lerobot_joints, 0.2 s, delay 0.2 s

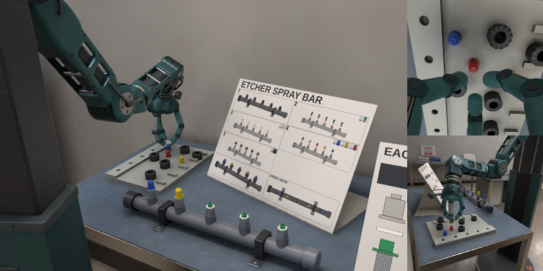R joints 19 28 73 33 -80 122, 561 -103 76, -1 -1 -100, -77 -63 1, 22, tips 0 -19 152, 17 10 152, -17 10 152. Torso joints 743. Base. Camera -610 -416 556, 92 15 -37, 14 -99 -6
{"j1.pos": 18.9, "j2.pos": 27.8, "j3.pos": 73.2, "j4.pos": 33.3, "j5.pos": -79.8, "j6.pos": 122.0, "grip.pos": 15, "thumb_x.pos": 0.0, "thumb_y.pos": -19.1, "thumb_z.pos": 152.0, "index_x.pos": 16.8, "index_y.pos": 9.7, "index_z.pos": 152.0, "middle_x.pos": -17.1, "middle_y.pos": 9.9, "middle_z.pos": 152.4, "t1.pos": 743.5, "forward.pos": 0.0, "left.pos": 0.0, "turn_left.pos": 0.0}

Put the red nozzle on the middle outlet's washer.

{"j1.pos": 18.7, "j2.pos": 28.5, "j3.pos": 69.4, "j4.pos": 33.8, "j5.pos": -76.9, "j6.pos": 120.2, "grip.pos": 15, "thumb_x.pos": 0.0, "thumb_y.pos": -18.5, "thumb_z.pos": 152.1, "index_x.pos": 17.0, "index_y.pos": 9.7, "index_z.pos": 152.0, "middle_x.pos": -16.8, "middle_y.pos": 9.0, "middle_z.pos": 152.4, "t1.pos": 743.5, "forward.pos": 0.1, "left.pos": 0.1, "turn_left.pos": 0.0}
